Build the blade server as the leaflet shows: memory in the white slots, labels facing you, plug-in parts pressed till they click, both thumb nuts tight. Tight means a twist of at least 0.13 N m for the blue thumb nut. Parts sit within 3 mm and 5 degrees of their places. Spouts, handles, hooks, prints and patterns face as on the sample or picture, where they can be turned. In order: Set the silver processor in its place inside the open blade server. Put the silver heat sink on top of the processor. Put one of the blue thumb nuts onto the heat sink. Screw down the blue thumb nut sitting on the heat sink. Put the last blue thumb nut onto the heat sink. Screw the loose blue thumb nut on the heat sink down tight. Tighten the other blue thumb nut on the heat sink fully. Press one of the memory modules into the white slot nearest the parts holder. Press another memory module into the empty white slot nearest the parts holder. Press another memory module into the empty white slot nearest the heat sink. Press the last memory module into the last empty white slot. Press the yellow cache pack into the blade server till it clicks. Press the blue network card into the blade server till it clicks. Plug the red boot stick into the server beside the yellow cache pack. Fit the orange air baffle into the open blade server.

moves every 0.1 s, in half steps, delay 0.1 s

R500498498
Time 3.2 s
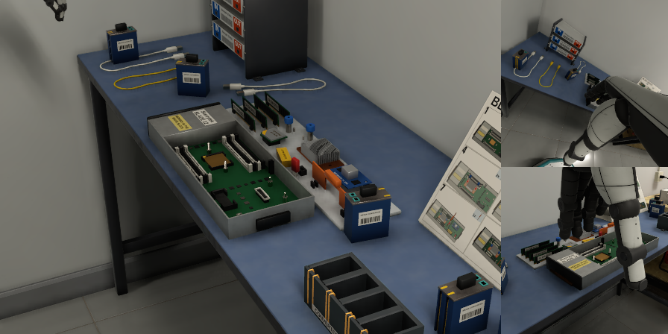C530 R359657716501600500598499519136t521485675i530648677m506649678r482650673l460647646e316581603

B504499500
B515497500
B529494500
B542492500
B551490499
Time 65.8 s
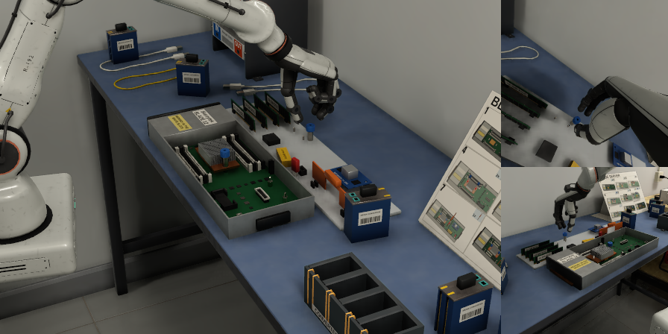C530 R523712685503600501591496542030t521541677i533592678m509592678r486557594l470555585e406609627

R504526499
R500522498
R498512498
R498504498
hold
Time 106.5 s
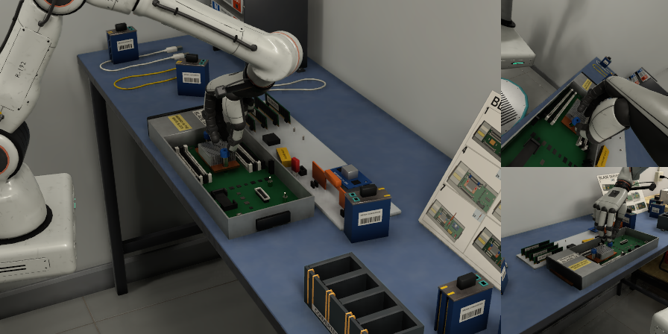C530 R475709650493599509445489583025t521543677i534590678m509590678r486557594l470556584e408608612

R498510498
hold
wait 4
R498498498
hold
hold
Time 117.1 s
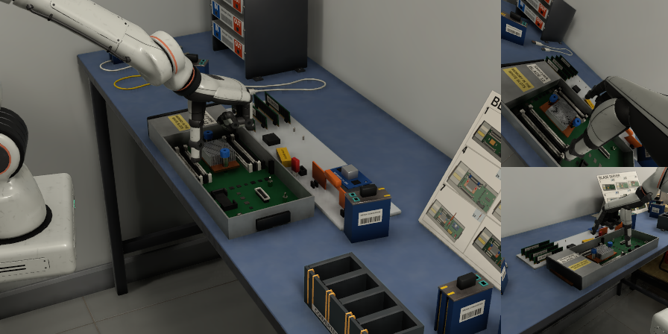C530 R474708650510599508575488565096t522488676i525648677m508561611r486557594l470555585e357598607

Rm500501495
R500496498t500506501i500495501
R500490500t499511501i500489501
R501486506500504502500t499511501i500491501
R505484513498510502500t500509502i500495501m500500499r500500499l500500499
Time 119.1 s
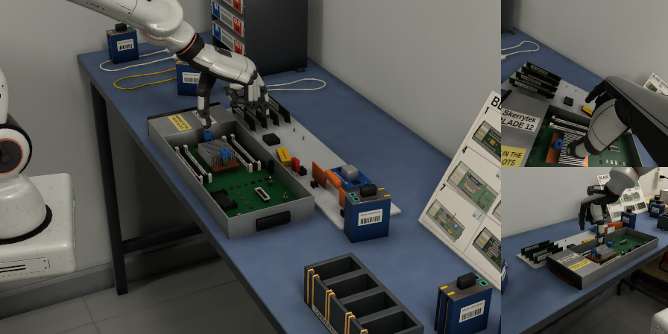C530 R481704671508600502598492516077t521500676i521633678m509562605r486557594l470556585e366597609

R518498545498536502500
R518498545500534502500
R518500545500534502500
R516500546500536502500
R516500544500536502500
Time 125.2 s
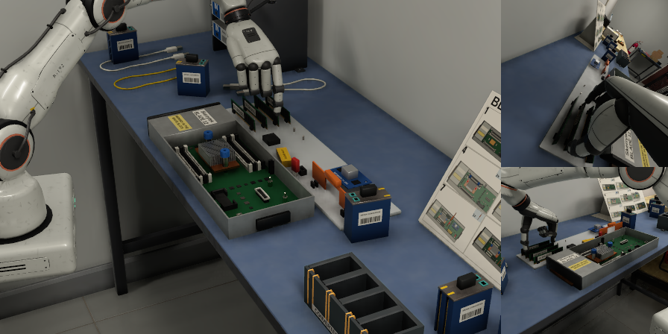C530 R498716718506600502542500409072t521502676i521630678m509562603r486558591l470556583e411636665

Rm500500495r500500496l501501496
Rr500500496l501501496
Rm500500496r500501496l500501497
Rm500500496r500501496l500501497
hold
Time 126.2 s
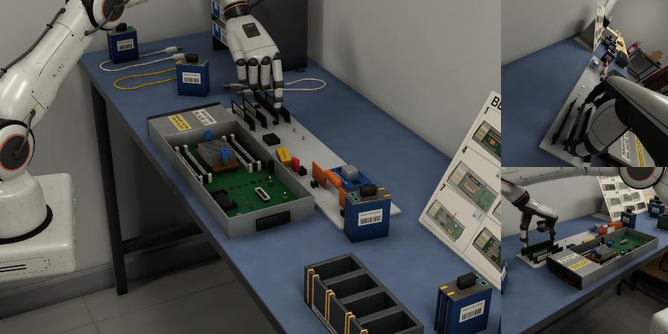C530 R498711718506600502542500409072t521503677i521630678m509563590r486559580l469559573e411636665

R496456489500482500500
R494466481500470500500
R495478475500462498500
R492486471500454498500
R489492470500450500500
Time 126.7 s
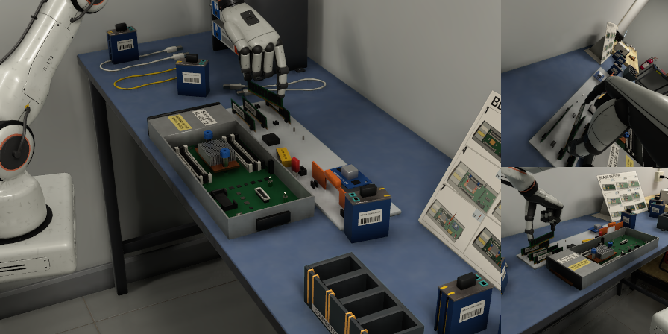C530 R498703714505600503563499422073t521503677i521630678m509564589r485560580l469560572e405624657

R489494468500446500500
R489494470500448500500
R491494469500448500500
R491494467500446500500
R491494467500446498500
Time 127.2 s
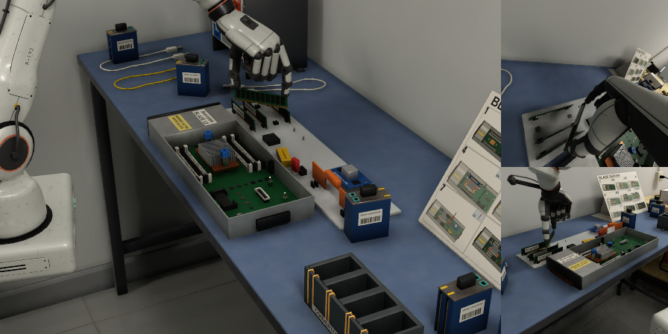C530 R495702706502600503593499463073t521503677i521630678m509564589r485560580l469560572e395609641

R491494467502446498500
R491494469502448500500
R491494469500450502500
R491494469500450500500
R494494471500452500500
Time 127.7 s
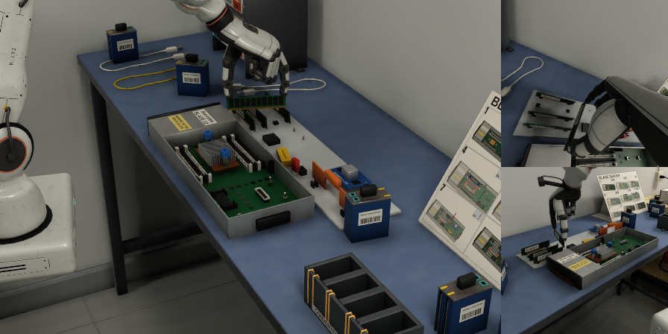C530 R493702698500600502599500512073t521503677i521630678m509564589r485560580l469560572e387602627

R494494473502456500500
R495496477502462500500
R495494477500464500500
R495496477500464500500
R495496477502464502500
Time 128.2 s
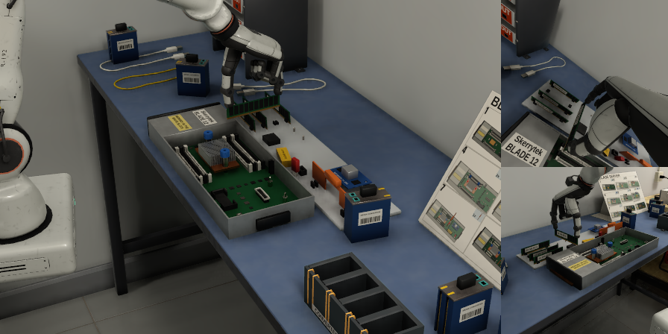C530 R491701692499600501587500549073t521503677i521630678m509564589r485560580l469560572e383600620

R495496477502464502500
R495496477500464500500
R493496477500462500500
R493496475500456500500
R492496471500450500500
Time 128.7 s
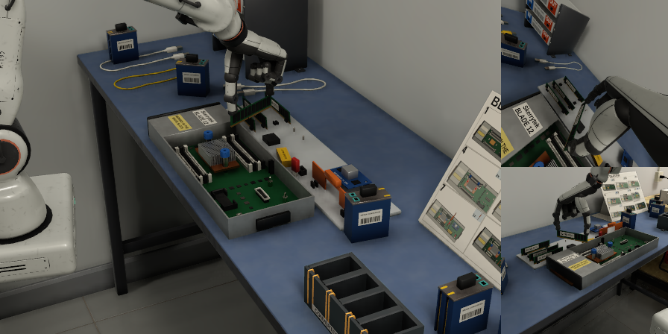C530 R490701686499600501564500577073t521503677i521630678m509564589r485560580l469560572e384600617

R491496469502448502500
R491496469502446502500
R491496469500446502500
R491498469498446502500
R491498469498446502500
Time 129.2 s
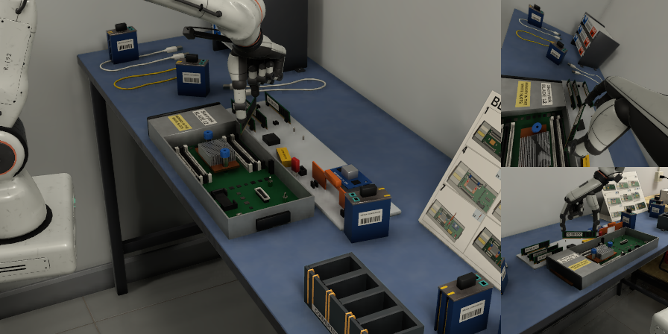C530 R488700678500600501519499598073t521503677i521630678m509564589r485560580l469560572e392602617

R491498467498446502500
R491500469498448502500
R492502471498450502500
R490510473498456502500
R493522477498466502500
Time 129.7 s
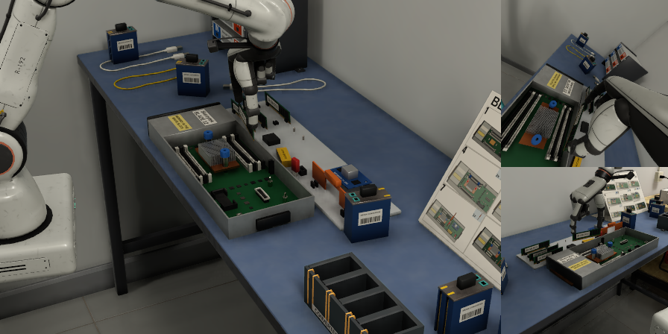C530 R486700671501600501471499596073t521503677i521630678m509564589r485560580l469560572e403606617

R495530485497478503500
R496536491
R495534497498496500500
R498524498
R498514498
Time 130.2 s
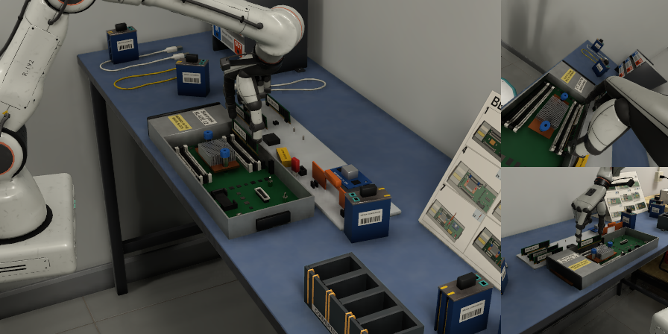C530 R485709668500600500457500590073t521503677i521630678m509564589r485560580l469560572e409610619

hold
R498500498
R500498498
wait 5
R498498498500502502500
R500500500
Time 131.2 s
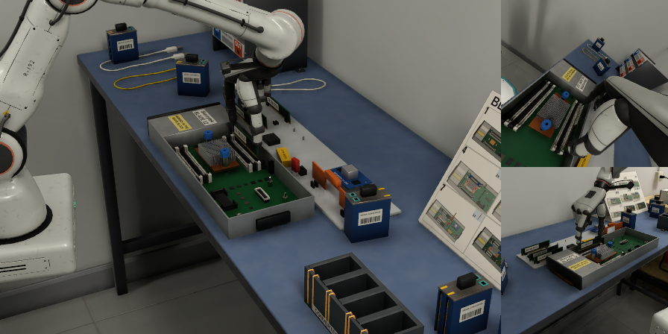C530 R485710668500600500458500591073t521503677i521630678m509564589r485560580l469560572e410610619

R500502500
R498504498
R498506498
R498508498
R498508498
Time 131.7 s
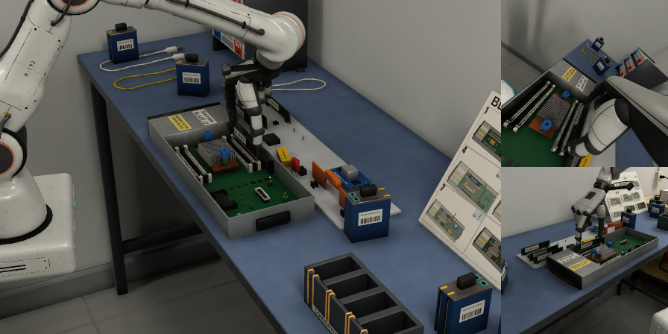C530 R485711668499600500458500591073t521503677i521630678m509564589r485560580l469560572e410611619

R498506498
hold
hold
R498504498
R498506498
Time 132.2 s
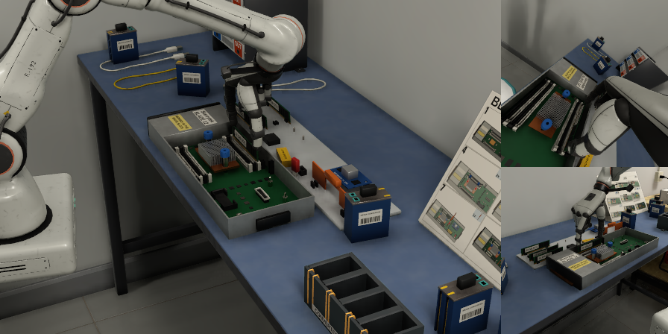C530 R485712668499600500458500591073t521502677i521630678m509564589r485560580l469560572e411611619

R498510498
R498514498
R497520497
R497522497
R495522497
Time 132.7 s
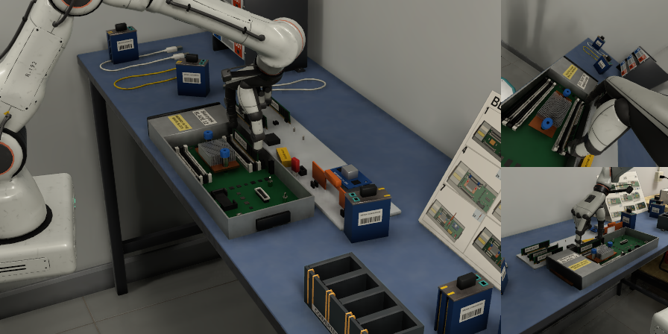C530 R485714669499600500458500591073t521502677i521629678m509564589r485560580l469560572e411611619

R495526497498500500500
R495528497
R497528497
hold
R497520497
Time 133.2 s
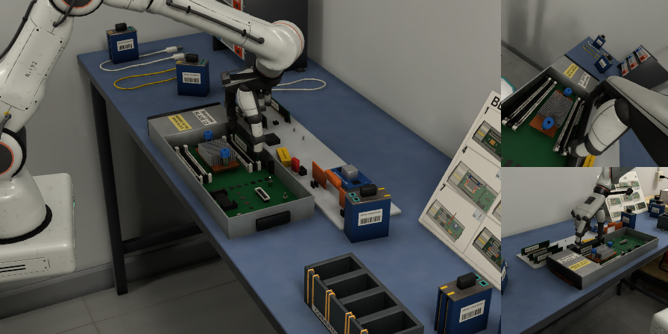C530 R485716669500600500458500591073t520502676i521629678m509564589r485560580l469560572e412611619

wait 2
R497518497
R497514497
R497508497
R497502497
R497498497
R497496497
hold
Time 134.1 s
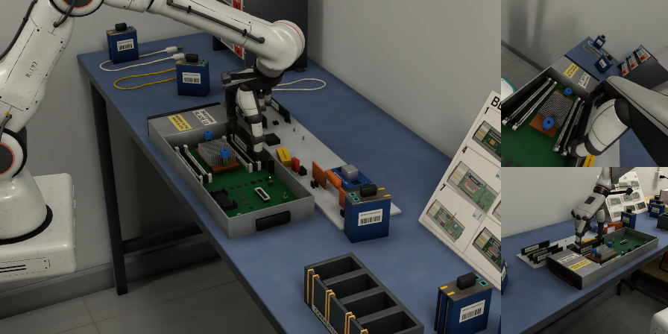C530 R485716669499600499458500591073t520502676i521629678m509564589r485560580l469560572e412611619

hold
R500494498t502522501i501479501m500499501l501499501
Rt501511501i500490501m500498507r500499502l501498505
Rt501500501i500501501m500496512r500497509l501497509
Rt501495500i500505500m500499510r500497512l501497509
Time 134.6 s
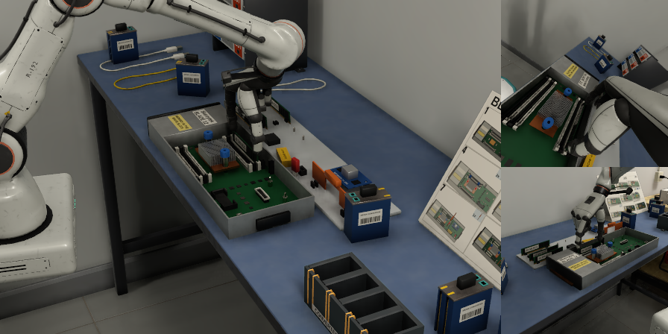C530 R485715668499600499458500591072t520503677i521630678m509562594r486559582l469558575e412611619

Ri500506500m500501509
Ri500504499m500501506r500500505l501499503
Ri500501500l501500502
Rm500500501
Rr500500501
R498500498
